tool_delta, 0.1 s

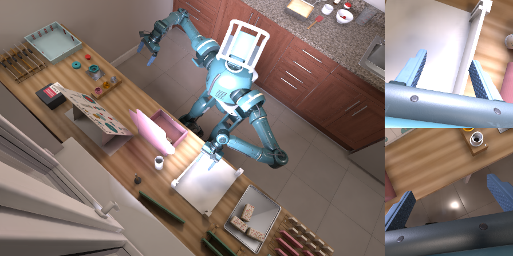R -146 1086 1003, -45 83 -32, -57 0 82, 110. L 227 1180 376, -31 85 -42, -81 0 59, 66. Base. Camera 1357, 12 89 44, 99 -14 0

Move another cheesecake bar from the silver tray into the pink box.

R500500500500500500500 L505445498502499497500 B500500500
